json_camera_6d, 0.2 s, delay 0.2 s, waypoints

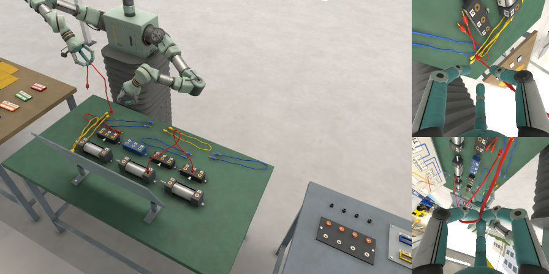R -604 -380 1490, 56 78 27, 52 -59 62, 6, tips 0 -11 133, 9 6 132, -9 7 131. L -460 -209 1576, -65 48 59, -47 35 -81, 40, tips 0 28 146, 24 -14 146, -24 -14 147. Base. Camera 1234, 6 -70 -71
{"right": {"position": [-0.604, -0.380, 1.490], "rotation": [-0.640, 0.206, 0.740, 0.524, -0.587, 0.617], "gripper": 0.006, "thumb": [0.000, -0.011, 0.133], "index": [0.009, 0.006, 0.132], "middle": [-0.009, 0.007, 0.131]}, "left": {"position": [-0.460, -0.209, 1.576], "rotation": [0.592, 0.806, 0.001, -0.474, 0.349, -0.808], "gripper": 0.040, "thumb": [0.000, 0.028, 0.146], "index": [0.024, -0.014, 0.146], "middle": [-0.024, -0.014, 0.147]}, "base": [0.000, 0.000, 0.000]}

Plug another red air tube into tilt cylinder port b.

{"right": {"position": [-0.604, -0.381, 1.489], "rotation": [-0.641, 0.212, 0.738, 0.518, -0.590, 0.620], "gripper": 0.000, "thumb": [0.000, -0.006, 0.130], "index": [0.003, 0.002, 0.128], "middle": [-0.006, 0.004, 0.128]}, "left": {"position": [-0.460, -0.209, 1.576], "rotation": [0.592, 0.806, 0.000, -0.475, 0.349, -0.808], "gripper": 0.040, "thumb": [0.000, 0.027, 0.146], "index": [0.025, -0.015, 0.147], "middle": [-0.024, -0.014, 0.147]}, "base": [0.000, 0.000, 0.000]}
